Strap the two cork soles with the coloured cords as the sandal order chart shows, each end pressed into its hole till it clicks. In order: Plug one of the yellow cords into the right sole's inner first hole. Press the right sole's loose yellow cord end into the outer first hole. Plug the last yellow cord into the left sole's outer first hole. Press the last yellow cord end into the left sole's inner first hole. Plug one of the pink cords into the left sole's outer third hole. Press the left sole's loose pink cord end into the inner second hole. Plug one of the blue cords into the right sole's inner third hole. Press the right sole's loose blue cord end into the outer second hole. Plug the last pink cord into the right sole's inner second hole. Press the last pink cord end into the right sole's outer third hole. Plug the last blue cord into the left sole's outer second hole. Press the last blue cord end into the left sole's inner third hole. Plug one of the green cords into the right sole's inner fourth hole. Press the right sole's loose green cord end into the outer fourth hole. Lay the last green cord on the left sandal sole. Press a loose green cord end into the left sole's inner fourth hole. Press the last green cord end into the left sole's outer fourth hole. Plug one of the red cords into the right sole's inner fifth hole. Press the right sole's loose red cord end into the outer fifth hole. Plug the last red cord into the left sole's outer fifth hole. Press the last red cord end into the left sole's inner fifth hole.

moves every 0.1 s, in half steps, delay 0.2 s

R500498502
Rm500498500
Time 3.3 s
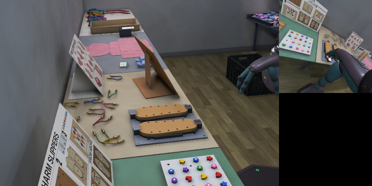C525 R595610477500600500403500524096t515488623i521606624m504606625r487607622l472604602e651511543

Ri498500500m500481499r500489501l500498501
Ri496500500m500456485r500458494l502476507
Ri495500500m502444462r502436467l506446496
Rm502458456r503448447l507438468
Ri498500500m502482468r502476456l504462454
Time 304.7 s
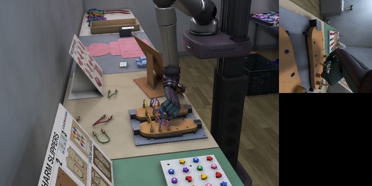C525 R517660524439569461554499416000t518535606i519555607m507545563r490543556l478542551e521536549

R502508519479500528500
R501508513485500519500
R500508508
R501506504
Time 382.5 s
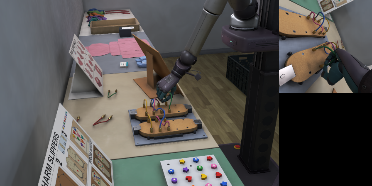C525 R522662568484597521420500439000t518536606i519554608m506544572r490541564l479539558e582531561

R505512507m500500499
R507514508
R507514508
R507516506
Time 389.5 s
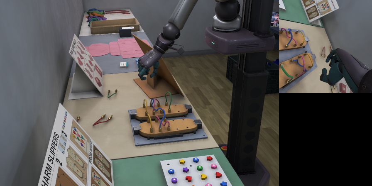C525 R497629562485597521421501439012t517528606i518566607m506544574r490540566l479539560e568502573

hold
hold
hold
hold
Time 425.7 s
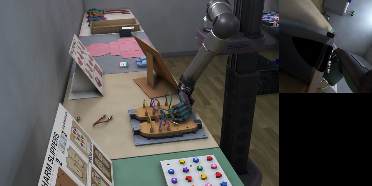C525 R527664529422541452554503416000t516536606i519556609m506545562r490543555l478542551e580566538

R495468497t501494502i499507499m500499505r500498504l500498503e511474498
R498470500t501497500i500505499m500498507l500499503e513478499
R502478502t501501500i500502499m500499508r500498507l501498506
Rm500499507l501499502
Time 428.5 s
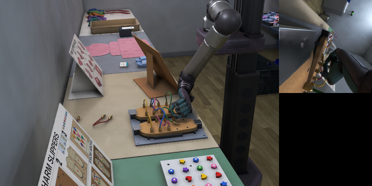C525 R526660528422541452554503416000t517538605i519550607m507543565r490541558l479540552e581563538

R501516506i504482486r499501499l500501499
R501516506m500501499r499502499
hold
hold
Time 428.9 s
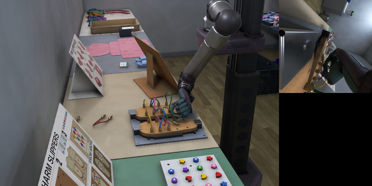C525 R526660528422540452554503416000t517539605i519550607m507545563r490542556l478541551e581563538

hold
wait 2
R501504504t503516490i504484488m500500501r500500501l500500501
R502500502t502509495i502493494m500499505r500500503l501499503
R503498503t501494501i499511499m500499509r500498507l501498507
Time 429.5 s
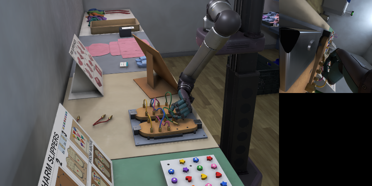C525 R526661528422541452554503416000t517539605i519550607m507545562r490543556l478542551e581564538

R507496506t500489501i498516500m500499509r500498508l500498504
R514492509t500487502i498517501l500499502
R520484511500502500500i499509501m500499503r500499503l500500502
R525476500503514488500t500497500i500502500m500500502r500500502
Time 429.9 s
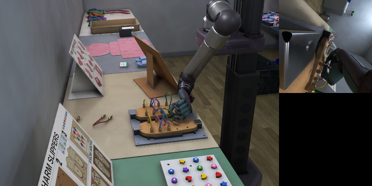C525 R527661528422541452554503416006t517532606i518562607m507544572r490541563l478539556e581563538

R526470485506528475500t500501500i500499500
R529472474508540465500r500500501l501500502
R529476472509544461500
R530482470509544459500
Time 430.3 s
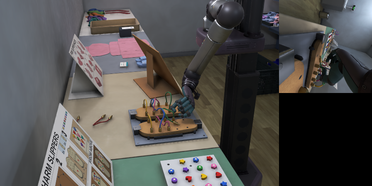C525 R531657527422551463543500410013t517527606i517567608m507544574r490541566l478539558e584551538

R528484469510544457500
R528486469510544457500
R527486471509542459500
R521490480507530471500
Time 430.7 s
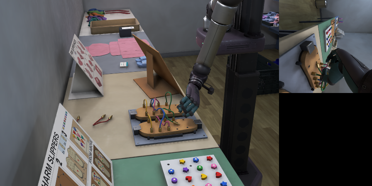C525 R535655523428568483521498402012t517528606i517566608m507544574r490540566l479539559e584537542

hold
hold
R502498500
hold
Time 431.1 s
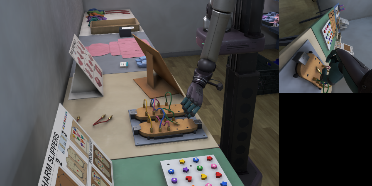C525 R539654520439579497505500400012t517528606i517566608m507544574r490540566l479539559e584526547

hold
R487502503500510482500
R472504504498522463500
R460506505496530448500
R458508505495532443500
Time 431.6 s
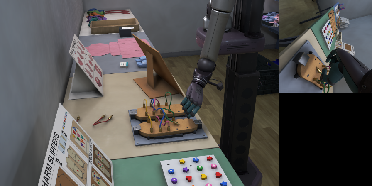C525 R538655521445584500500499400012t517528606i517566608m507544574r490540566l479539559e578524548

R460512505495530441500
R462514506496530446500
R470510505497520460500
R485504505497512479500
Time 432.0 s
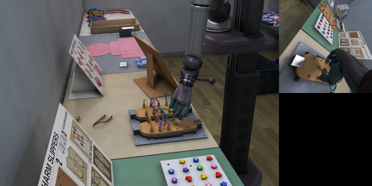C525 R533657521472596504483500401012t517528606i517566608m507544574r490540566l479539559e561520556

hold
hold
R502498500
hold
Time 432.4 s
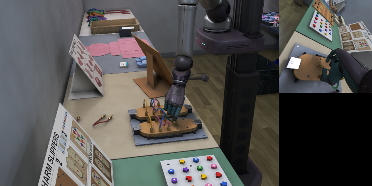C525 R530659522485599505476501403012t517528606i517566608m507544574r490540566l479539559e548521564

R500506502i500498499
R498522502t500503499i500496499m500500498r500500498l500500499
R497534503t500501499i500498499m499500500r500500499l500499500
R497538503t501504499i501496499m500500499r500500498l500500499
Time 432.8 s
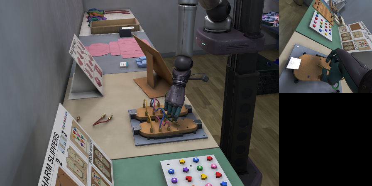C525 R530659521485599505476501403012t517528606i517566607m507544574r490540566l479539559e548521564

R497532503t500499501i500501501m500500501r500500501l500500501
R499524504t500499501m500500501
R499516504
R502510502
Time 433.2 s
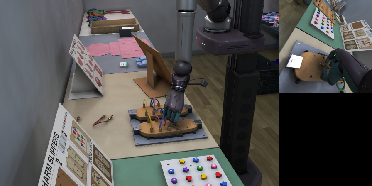C525 R529666522485599505476501403009t517530606i518564608m506544574r490540566l478539559e545527561

R500504502
hold
hold
Ri500495500
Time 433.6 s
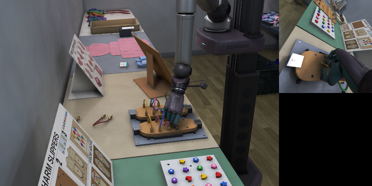C525 R529667522485599505476501403010t518529607i518565608m506543574r490540566l478539560e545529561

hold
Ri501495500
Ri501495500
Ri501495500
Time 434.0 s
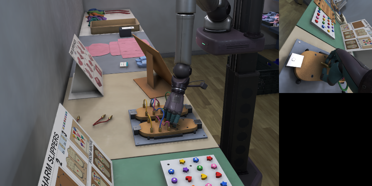C525 R529667522485599505476501403008t518529607i518561608m506543574r490540566l478539560e545529561

Ri500495500
Ri500495500
Ri501495500
Ri501495499
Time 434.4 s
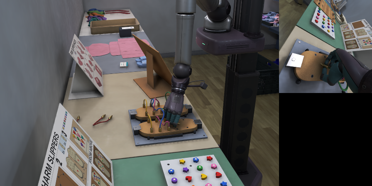C525 R529667522485599505476501403005t518529607i519555608m506543574r490540566l478539560e545529561

Rt500504499i501497498
Rt500511496i501492494m500500497r500500497l501500498
Rt501515494i502489492
Rt500509496i501492495m500500497r500500497l501501497
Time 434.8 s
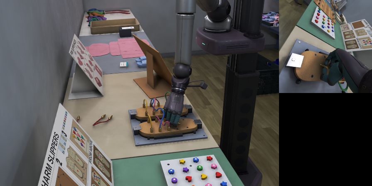C525 R529667522485599505476501403002t518531607i519553608m506544574r490540566l478539559e545529561

Ri502491495m500500497r500500497l501500497
Rm500500497r500500497
Rm500500497r500500497l500500498
Rt501508496i502490494m500500497r500500497l500500498
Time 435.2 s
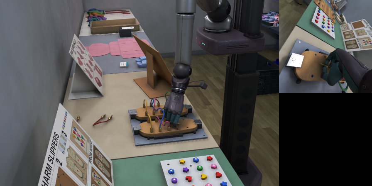C525 R529667522485599505476501403001t518533607i519554609m506544570r490540562l479540556e545529561

hold
Rm500500497r500501497l500501498
R502494500t500510495i502488493m500500497l500501498
R504488499501498504500t501511494i503486492
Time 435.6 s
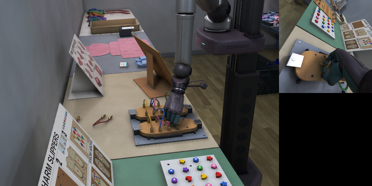C525 R529667522485599504476501403001t518533607i519554609m506544566r490540559l479540554e545529561

R516478493505494524500t500508495i502489494m500501498r500501498l500501498
R525472487508492545500
R529472480510488564500t501509495m500501499r500501499l500501499
R519476478512486573500t501511494i503487492r499502500
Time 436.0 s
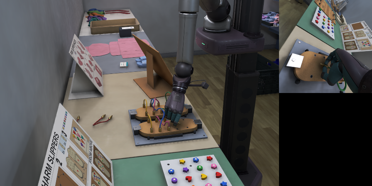C525 R530665521479598506478501403001t518533607i519554609m506544563r490541556l478541551e548527559

R492486482511488570500t501512493i503485491
R468494487509490560500t501514492i503484489
R467498492506494538500t502516491i504483488
Rt502517490i504482487
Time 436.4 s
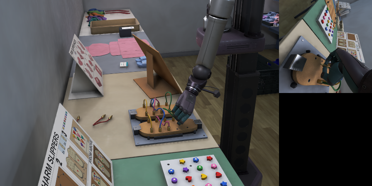C525 R529662517441580508485500401001t518533607i519554609m506545563r490543556l478542551e585534543

Rt502513493i503485490r500500499
R500500502501500504500t501508496i502489494m500500499
Ri502490494
hold
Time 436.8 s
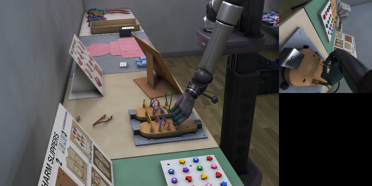C525 R526661517434575509487500401001t518533607i519554609m506545563r490543556l478542551e589537541

Ri501489493
hold
hold
hold
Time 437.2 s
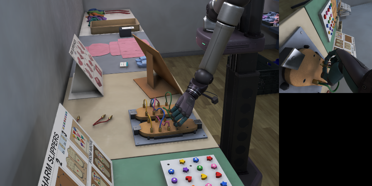C525 R526661517433574509487500401001t518533607i521554610m506545562r490543556l478542551e590538541

hold
hold
R502500498497500514500
R503500495496502528500
R507500489493502537500
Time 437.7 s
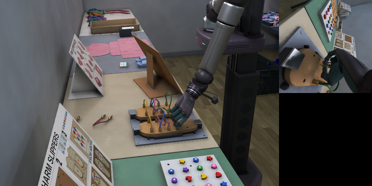C525 R526661517432573509487500401001t518533607i521554610m506545562r490543556l478542551e591538541

R507498487494504542500m500500501e594578491
R505498489494502544500t502510495i500487492e587582495
R505498489494502544500t502509495i500488492
R505500489494502544500t502511494i501487491
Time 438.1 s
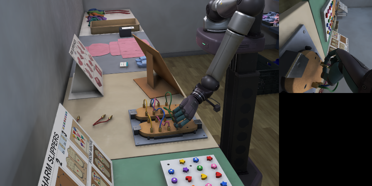C525 R526661515420559508486494401001t518533607i521554610m506545562r490543556l478542551e602547539

R507504489493504541500t502512493i503486490
R505508495495502530500t501511494i503487492
R502508498t500508495i502490494
R500508502
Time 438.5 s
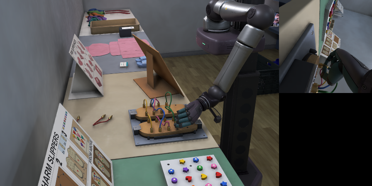C525 R527661512407536507487487402001t519533607i519554609m506545563r490543556l478542551e614563539

R500506502500500502500
R502506502i501489493
hold
R503504503
